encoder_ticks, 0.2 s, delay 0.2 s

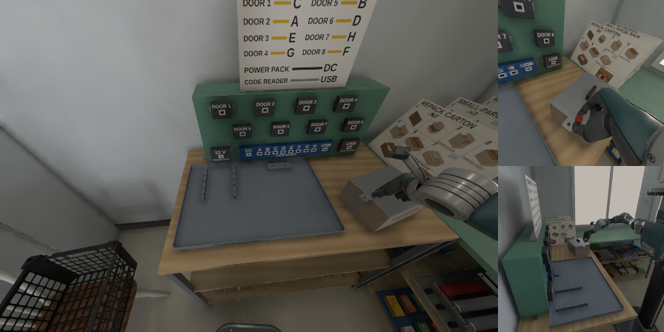R joints 78 96 -81 127 51 -65 102, 466 -389 168, 32 24 -92, 61 -79 0, 3, tips 16 35 124, 15 61 126, 7 44 65, -10 42 57, -22 42 52. Torso joints 674. Base. Camera 134 -2 581, 73 3 -69, 4 -100 0
2930,3140,1129,3493,2623,1309,3203,3,16,35,124,15,61,126,7,44,65,-10,42,57,-22,42,52,674,0,0,2048

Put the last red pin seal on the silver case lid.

2928,3134,1127,3491,2617,1308,3209,0,17,42,122,17,53,123,7,44,65,-10,43,56,-22,42,52,674,0,0,2048
